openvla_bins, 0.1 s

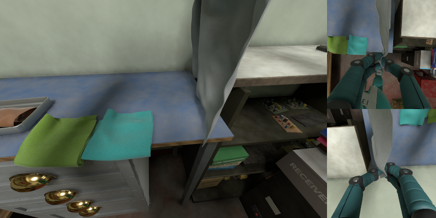R 64 -273 223, -2 62 79, -99 7 -7, 0, tips 0 -4 145, 12 1 145, -12 4 149. L 86 -137 61, -4 47 88, 99 -7 8, 0, tips 0 4 145, 12 -5 148, -12 -2 144. Base. Head -6 40. Camera 1054, 0 -77 -64

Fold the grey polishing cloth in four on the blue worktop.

132 129 129 128 128 128 1 128 128 128 128 128 128 128 128 128 132 128 129 128 128 128 0 128 128 128 128 128 128 128 128 128 128 128 128 128 128
